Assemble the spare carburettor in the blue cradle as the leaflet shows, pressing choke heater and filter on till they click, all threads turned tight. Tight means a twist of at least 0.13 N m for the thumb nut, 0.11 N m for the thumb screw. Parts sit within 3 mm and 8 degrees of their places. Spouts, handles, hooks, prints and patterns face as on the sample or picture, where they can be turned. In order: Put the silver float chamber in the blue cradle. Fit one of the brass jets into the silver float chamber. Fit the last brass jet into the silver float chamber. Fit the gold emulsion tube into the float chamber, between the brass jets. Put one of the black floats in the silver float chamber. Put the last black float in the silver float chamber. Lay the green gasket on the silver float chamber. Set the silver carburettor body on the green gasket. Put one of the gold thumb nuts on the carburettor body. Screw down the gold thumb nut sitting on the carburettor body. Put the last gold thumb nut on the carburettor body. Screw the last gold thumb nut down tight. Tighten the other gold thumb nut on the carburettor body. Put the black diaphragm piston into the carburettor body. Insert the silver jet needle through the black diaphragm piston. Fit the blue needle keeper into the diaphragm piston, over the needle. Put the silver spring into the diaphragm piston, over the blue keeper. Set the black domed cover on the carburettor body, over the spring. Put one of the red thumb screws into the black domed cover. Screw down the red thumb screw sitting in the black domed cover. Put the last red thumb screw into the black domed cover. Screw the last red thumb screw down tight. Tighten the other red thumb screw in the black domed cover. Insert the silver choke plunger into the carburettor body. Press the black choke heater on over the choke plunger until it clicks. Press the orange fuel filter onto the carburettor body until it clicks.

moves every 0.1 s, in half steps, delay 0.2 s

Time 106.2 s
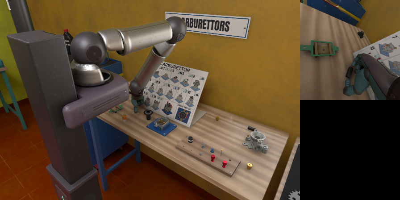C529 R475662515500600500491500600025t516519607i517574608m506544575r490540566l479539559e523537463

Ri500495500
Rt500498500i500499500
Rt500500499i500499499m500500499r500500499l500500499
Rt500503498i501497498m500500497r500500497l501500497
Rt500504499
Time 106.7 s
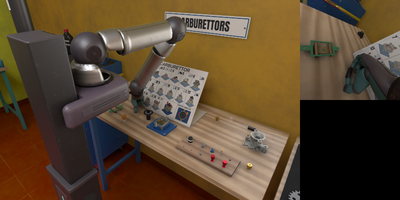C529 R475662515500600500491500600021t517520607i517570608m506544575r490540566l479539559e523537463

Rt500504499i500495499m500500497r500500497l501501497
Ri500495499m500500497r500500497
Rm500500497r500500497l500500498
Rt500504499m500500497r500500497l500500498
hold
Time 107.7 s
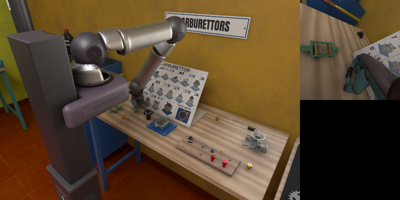C529 R475660515500600501494499600019t517523606i517570608m506544565r490541558l478541552e523536463

R508454490500542500500e493468504
R513456483500546500500t500503499m500501499r499501499l500501499e498468498
R520458477500548500500e499476494
R523464475500548498500e504478491
R527468472500546498500
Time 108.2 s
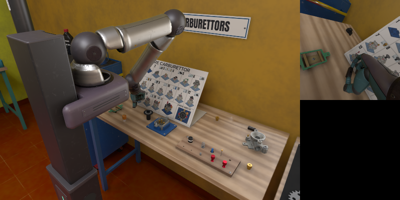C529 R477651513500600501524500597019t517523607i517570608m506545563r490542556l478542551e522529463

R528474469500546500500
R532478467500546500500
R533482464500546500500
R533486464500546500500e510504481
R533488464500548500500e512508481
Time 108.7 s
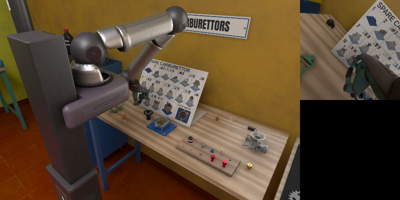C529 R484646506500600500557500582019t517523607i517570608m506545562r490542556l478542551e523527460

R533492462500548498500e513512483
R533492462498546498500e511510483
R533494462498546500500
R535494464500548500500
R535496464500548500500
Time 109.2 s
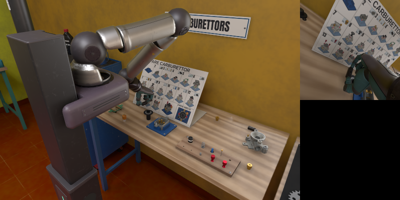C529 R491644499500600500582500557019t517523607i517570608m506545562r490542556l478542551e526529455

R535496464500546498500
R535494464500546498500
R533494462500546500500e512514471
R533496462500548500500
R533496462500548500500
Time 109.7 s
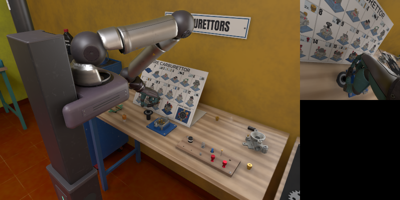C529 R499643491501600500597500524019t517523607i517570608m506545562r490542556l478542551e528531450

R535496464500546500500
R535498464500546500500
R535500464500546500500
R533500462500546500500e511510467
R535502464500548500500e511514465
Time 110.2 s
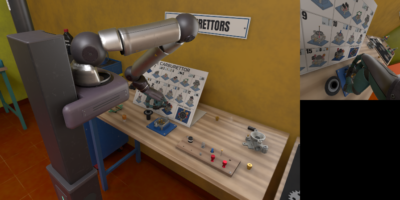C529 R506642484500600500600500492019t517523607i517570608m506545562r490542556l478542551e531533445

R533506464500548500500e509518467
R530516467498546500500e508528472
R523524473498544500500
R515528483500540500500
R507530492500534498500
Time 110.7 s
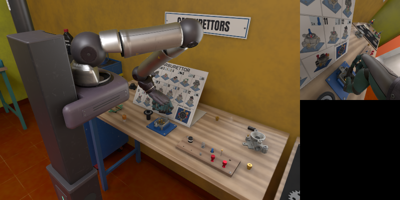C529 R514645476500600500589500454019t517523607i517570608m506545562r490542556l478542551e533537436

R502526498500526498500
R498520498500520500500
R498514498500514500500
R498512498500510500500
hold
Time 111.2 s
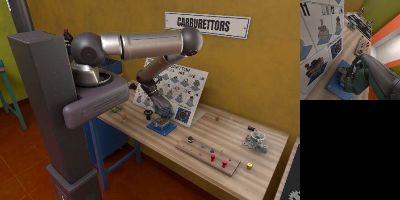C529 R515650475500600500577500437019t517523607i517570608m506545562r490542556l478542551e533544437

hold
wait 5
R500502498502500500500
R500506498
R499510496503500497500
R499510496
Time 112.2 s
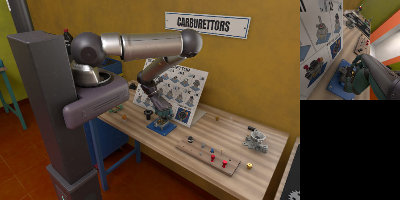C529 R515652475500600500576500435019t517523607i517570608m506545562r490542556l478542551e533545437

R498510498
R498510498
R500508498
hold
hold
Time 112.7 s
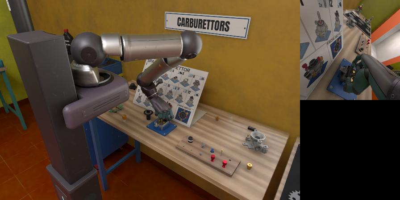C529 R515654475501600501576500435019t517523607i517570608m506545562r490542556l478542551e533547438

hold
Rt500502499i501496499r500501500
Rt500501500i500498500
Rt500499500i500501500r500499500
Rt499496500i499503500r500499500
Rt498495500i499505499
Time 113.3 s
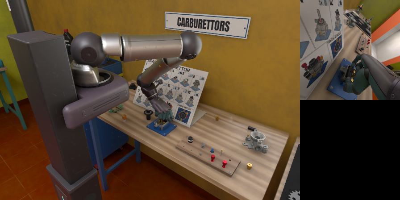C529 R515654475501600501576500435020t517522607i517570608m506545562r490543556l478542551e533547438

Rt499495500i499506500m500499505r500499504l500498504
Rt500498500m500499506l500499503
Rt500499500i500502500m500500507r500499507l501498505
Rt501500500m500500506l501499502
Rm500500505r500500504l500500502
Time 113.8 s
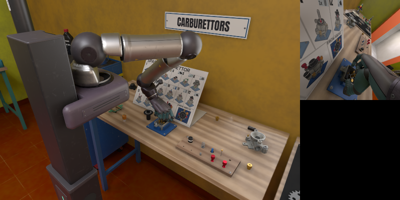C529 R515654475501600501576500435028t516517607i516577608m506544568r490541561l478540554e533547438

Rr500500502l500500502
Rm500500502r500500502
hold
Rl500500502
R498496500t500499500
R498480500l501500501
R500456498e505474485
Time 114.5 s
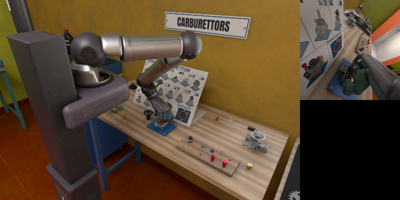C529 R515654475501600501576500435028t516517607i516577607m506544574r490540566l478540559e533547438

R509424494502500498500l501499501
R522400489503500497500
R551398479505500497500
R577414469505500497500e500414414
R602446460503500497500e495436413
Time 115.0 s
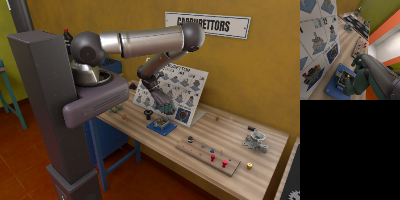C529 R519638474503600503576500435029t516516607i516577607m506544574r490540566l479539560e534534431

R617474454503500495500e495456411
R625496453503500495500e494474424
R625506453505500495500e493486432
R625512454e495492438
R625512454505500497500
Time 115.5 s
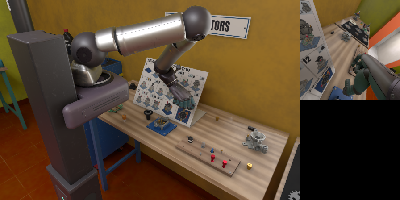C529 R544632464505600506576500435029t516516607i516577607m506544574r490540566l479539560e533524412

R626514458505500495500
R627514462505500495500
R629514472505500495500e502522479
R630514478e504530489
R630516488505500495500e508542500
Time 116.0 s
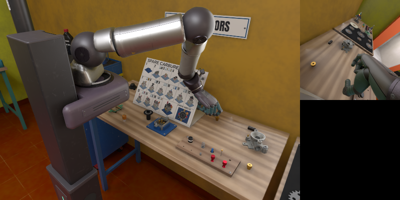C529 R573636456508599509576500435029t516516607i516577607m506544574r490540566l479539560e532525404

R630516496e509544514
R628518507505500495500e512556526
R628520515505500495500
R626524524505500495500
R620528525505500495500
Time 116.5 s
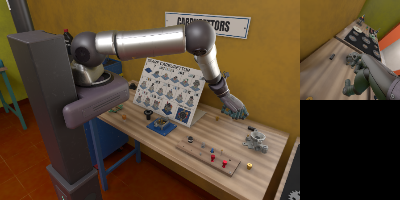C529 R600639455510599512576501435029t516516607i516577607m506544574r490540566l479539560e534533405

R602536525
R580542520503500495500
R552544513
R528540508503500495500
R511534506
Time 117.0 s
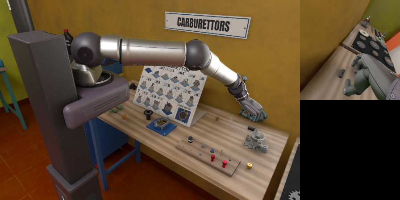C529 R625648460512598515576500435029t516516607i516577607m506544574r490540566l479539560e535553421

R503526503
R498516502
hold
hold
hold
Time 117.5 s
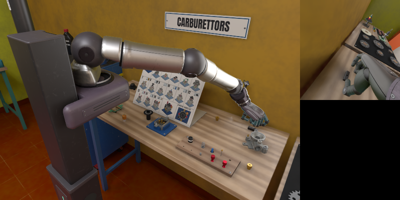C529 R627654461513598516576500436029t516516607i516577607m506544574r490540566l479539560e534559424

hold
hold
R496498501
R494498501
hold
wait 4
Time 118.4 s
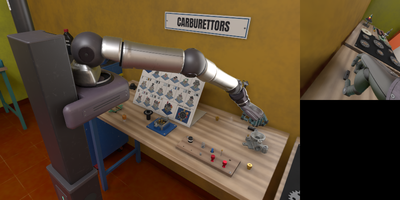C529 R626654461513598516576500435029t516516607i516577607m506544574r490540566l479539560e534559424

hold
R498516498
R498534498500502500500
R498546498
R498540498
R498526498
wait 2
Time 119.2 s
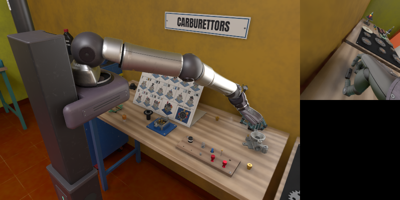C529 R626660461513598516576500435029t516516607i516577607m506544574r490540566l479539560e532565428

Rt500505499i500495500
hold
Rt500505500i500495500
Ri501495500
Rt501502500i501495500
